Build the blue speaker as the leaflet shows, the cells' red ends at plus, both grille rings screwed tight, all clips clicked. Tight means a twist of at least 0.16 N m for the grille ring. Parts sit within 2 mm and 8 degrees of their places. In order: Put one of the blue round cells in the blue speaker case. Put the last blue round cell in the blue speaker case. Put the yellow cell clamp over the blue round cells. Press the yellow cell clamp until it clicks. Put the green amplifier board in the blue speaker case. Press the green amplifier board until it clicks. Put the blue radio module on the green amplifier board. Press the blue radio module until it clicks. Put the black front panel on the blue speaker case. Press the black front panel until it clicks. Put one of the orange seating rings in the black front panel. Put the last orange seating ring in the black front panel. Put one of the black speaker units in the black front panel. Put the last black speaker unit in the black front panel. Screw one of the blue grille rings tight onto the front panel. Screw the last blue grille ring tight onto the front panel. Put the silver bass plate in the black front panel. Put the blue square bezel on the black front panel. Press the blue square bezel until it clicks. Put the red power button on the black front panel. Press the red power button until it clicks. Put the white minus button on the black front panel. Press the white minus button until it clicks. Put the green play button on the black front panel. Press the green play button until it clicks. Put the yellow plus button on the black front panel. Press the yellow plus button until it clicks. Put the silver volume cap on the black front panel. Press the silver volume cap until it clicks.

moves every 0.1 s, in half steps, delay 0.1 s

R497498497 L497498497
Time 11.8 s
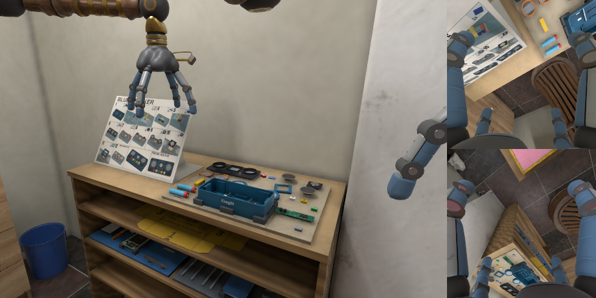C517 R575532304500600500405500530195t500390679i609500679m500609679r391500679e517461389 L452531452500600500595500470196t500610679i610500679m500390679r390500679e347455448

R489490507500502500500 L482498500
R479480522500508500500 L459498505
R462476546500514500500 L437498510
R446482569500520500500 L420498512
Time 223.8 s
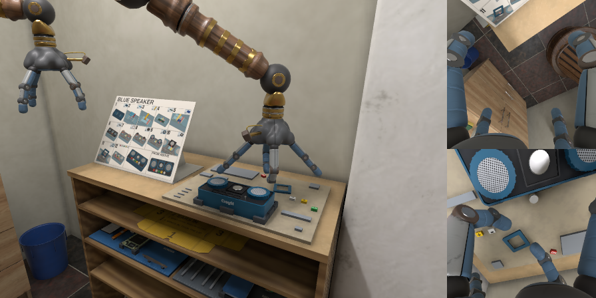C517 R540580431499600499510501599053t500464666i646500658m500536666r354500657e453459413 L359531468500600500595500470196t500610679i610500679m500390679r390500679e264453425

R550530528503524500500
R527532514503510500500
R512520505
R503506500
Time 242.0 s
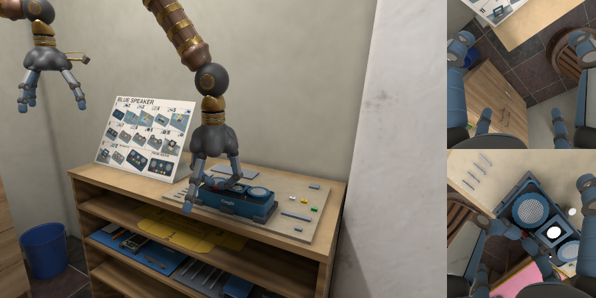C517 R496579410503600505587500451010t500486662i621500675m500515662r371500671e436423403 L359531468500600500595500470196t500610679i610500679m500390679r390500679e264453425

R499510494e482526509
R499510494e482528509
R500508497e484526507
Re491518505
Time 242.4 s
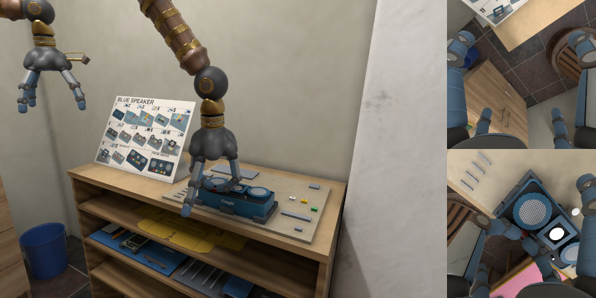C517 R496582409503600505587500450010t500486662i621500675m500515662r371500671e432428404 L359531468500600500595500470196t500610679i610500679m500390679r390500679e264453425

R503502497
hold
hold
Rt500502498m500498499r498500499e492512504
R503500497t500501500m500499500r499500500e483518504
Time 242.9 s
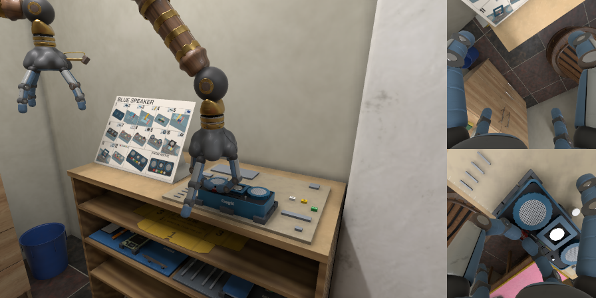C517 R496582409503600505587500450010t500486662i621500675m500515662r371500671e431429405 L359531468500600500595500470196t500610679i610500679m500390679r390500679e264453425

R501498496t500499500m500501500e479518503
R501496496t500498500m500502500e477516502
R503494497e480518502
R501492498i502500499m500501500r499500499e483516502
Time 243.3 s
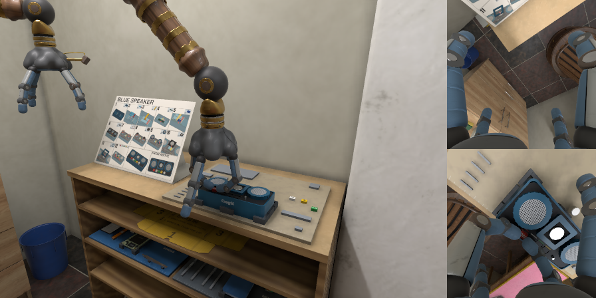C517 R496581409503600505587500450011t500485662i621500675m500516662r371500671e427431405 L359531468500600500595500470196t500610679i610500679m500390679r390500679e264453425

Rt500499500i513500492r492500494e489510501
Ri517500490r493500495
Rt500499501i516500489m500500501r486500489
Ri513500490
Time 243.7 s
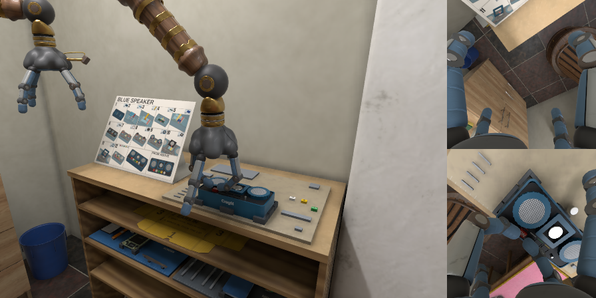C517 R496580409503600505587500450014t500483662i634500667m500517662r368500669e425433405 L359531468500600500595500470196t500610679i610500679m500390679r390500679e264453425

Rt500502501i510500492m500498501r488500490
R503498497499500502500t500505500m500495500e495512503
R503498497495498503500t500505500m500495500r492500493e488522505
R503498500495498503500t500505500m500494500e488524505
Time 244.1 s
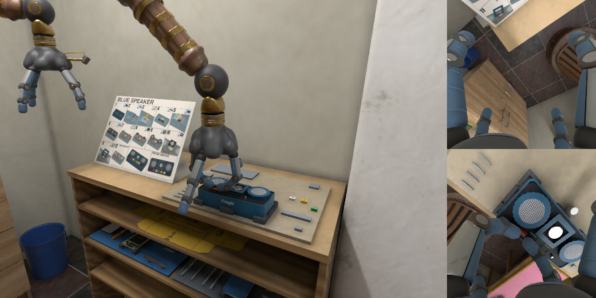C517 R496580409502600504587500450008t500486663i646500657m500514663r358500661e423434405 L359531468500600500595500470196t500610679i610500679m500390679r390500679e264453425

R503500500495498503500t500505500m500494500e488526505
R503508497t500505500m500494500e486532507
R500516497t500502498m500496497e486538507
R500522497t500508494i497500503m500488491r501500500e491542508
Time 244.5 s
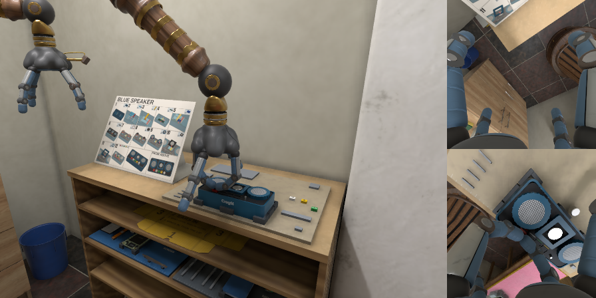C517 R497581409500600500587500451000t500492663i646500657m500508663r357500660e420440406 L359531468500600500595500470196t500610679i610500679m500390679r390500679e264453425

R500530497t500513489i494500505m500480482r504500503e488548508
R500532497t500517486i491500508m500474477r507500505e491550508
R500538497i492500506r506500504e491550508
R500536497t500515490i492500506m500475481r504500503e495542506
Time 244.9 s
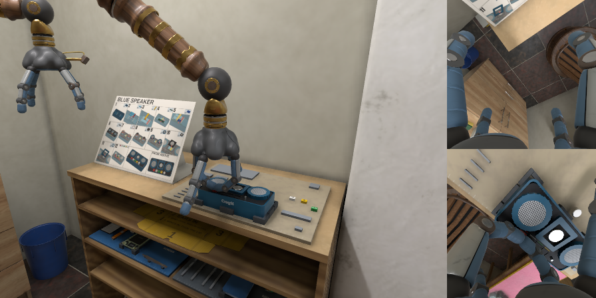C517 R496582409501600501587500451000t500494657i639500663m500507658r367500668e417446407 L359531468500600500595500470196t500610679i610500679m500390679r390500679e265453426

Ri492500506r501500501e501532506
Rt500497505i510500491m500503505r483500487
R500536497t500500505m500500505
Ri512500490
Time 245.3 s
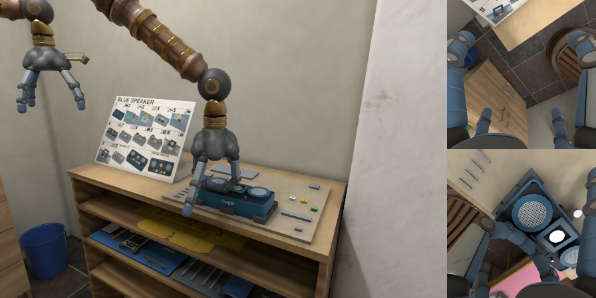C517 R496583409501600501587500451000t500494657i637500665m500507657r364500666e417446407 L359531468500600500595500470196t500610679i610500679m500390679r390500679e265453426

R500532497499500502500t500492506m500508506r495500496
R501522496t500489506m500512507r496500496e487532503
R500508497m500513508e473538498
R500496497t500489508m500514510r498500498e474522497
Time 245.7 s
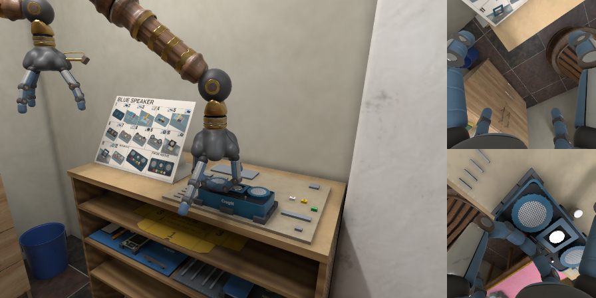C517 R497583409500600500587500451000t500492656i646500657m500510657r355500659e414450406 L359531468500600500595500470196t500610679i610500679m500390679r390500679e265453426

R498488496t500489508m501514510
R499492494t500492507m501512509
Rt500495504m500500501
R501502496t500502500m500495497
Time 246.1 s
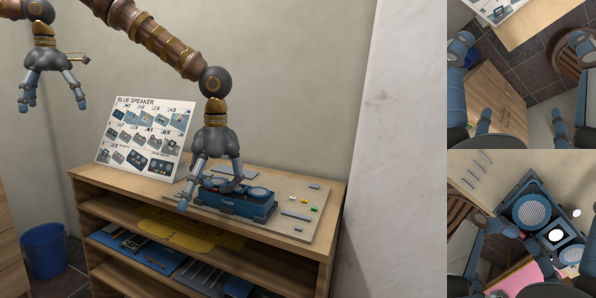C517 R496581409500600500587500451024t500480665i646500657m500524667r354500657e412450406 L359531468500600500595500470196t500610679i610500679m500390679r390500679e264453425

R501506498t500503498m500493496
R501506498t500504497
hold
Rt500501499m500499499
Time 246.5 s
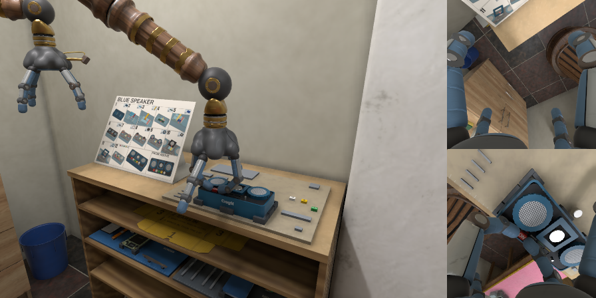C517 R496582409500600500587500451014t500483663i646500657m500517664r354500657e412450406 L359531468500600500595500470196t500610679i610500679m500390679r390500679e264453425

hold
Rt500502500m500498499
Rt500505500m500495500
hold
Rt500501499m500499499
Rt500502497i497500503m500496496r503500502
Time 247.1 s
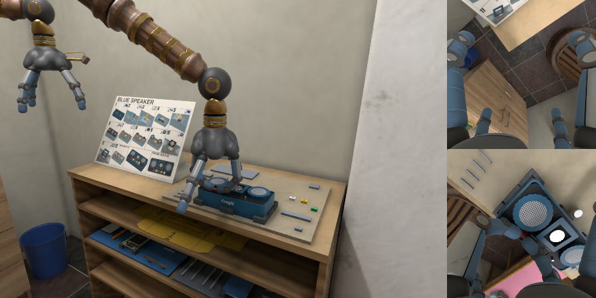C517 R496582409500600500587500451010t500485664i646500657m500515664r354500657e412450406 L359531468500600500595500470196t500610679i610500679m500390679r390500679e264453425

Rt500503496i493500506m500495495r507500506
Ri493500506r508500506
R503496497t500504498i492500506m500495497r508500506
R503494497i492500506r508500506
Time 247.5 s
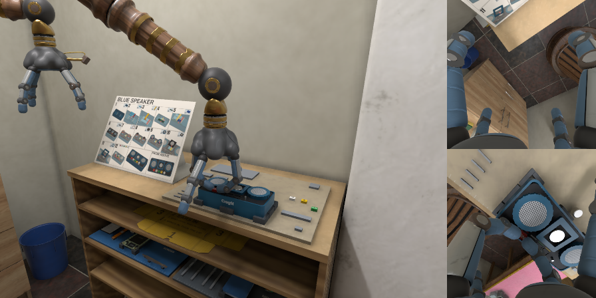C517 R496582409500600500587500451010t500485662i640500663m500514662r361500663e412450406 L359531468500600500595500470196t500610679i610500679m500390679r390500679e264453425

Ri492500506r508500505
Ri492500505r508500505
Rt500504497i492500505r508500505
hold
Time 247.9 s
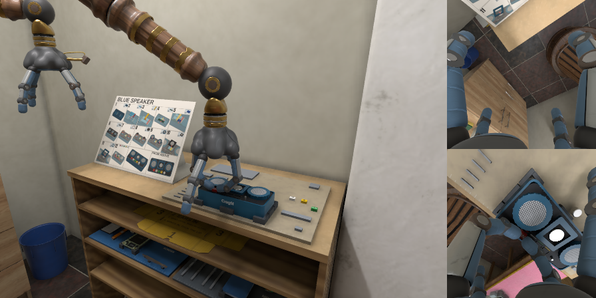C517 R496581409500600500587500451009t500485663i630500670m500514662r370500669e412450406 L359531468500600500595500470196t500610679i610500679m500390679r390500679e264453425

Rt500503497i495500503m500497497r504500503
R501496498t500501499i499500500m500499499r499500500
Rt500499500i503500498m500501500r497500498
R503494497
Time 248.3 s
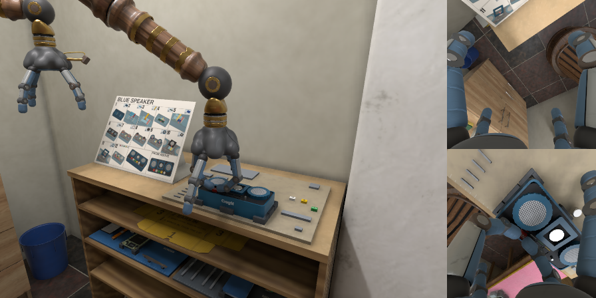C517 R496581409500600500587500451009t500485663i625500672m500514662r373500672e412450406 L359531468500600500595500470196t500610679i610500679m500390679r390500679e264453425

R501494496t500498500m500502500
R505484497t500496500i503500498m500504500r497500498
R516470500t500497500i510500494r490500494
R542468506498500499500i513500491r488500492
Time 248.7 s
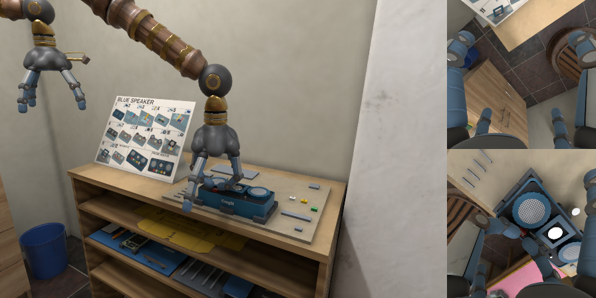C517 R497579409500600500587500451013t500483663i629500670m500516662r371500670e412448406 L359531468500600500595500470196t500610679i610500679m500390679r390500679e264453425

R573474509i511500491r488500491
R595486508498500496500r492500493
R605498508i505500496
R603506510498500496500i509500492r497500497
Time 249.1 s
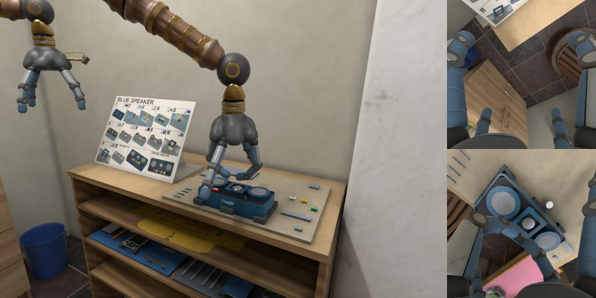C517 R514574411502600498587497451018t500481663i639500664m500518662r357500660e426450410 L359531468500600500595500470196t500610679i610500679m500390679r390500679e265453425

R602510509498500493500
R601516513i505500496
R598518516499500494500
R593526519
